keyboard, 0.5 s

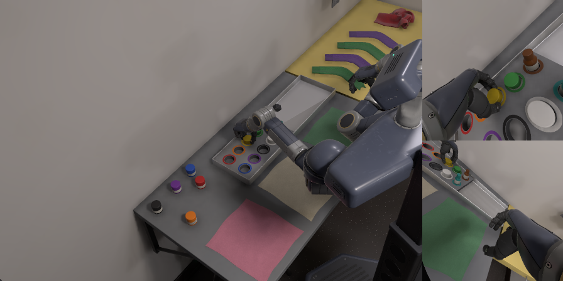R 470 1227 1377, 0 100 0, -79 0 62, 46, tips 15 16 124, 24 77 125, 7 77 125, -10 40 66, -22 39 59. L 7 1365 1300, 0 100 0, 65 0 -76, 31, tips 14 -22 124, 24 -68 125, 6 -69 125, -10 -43 56, -22 -42 51. Base. Camera 2207, -8 72 69, 99 11 0

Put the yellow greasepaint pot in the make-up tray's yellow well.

L> z20 thumb -1 24 3 index 1 -19 2 middle 0 -17 2 ring 1 3 3 little 0 1 3
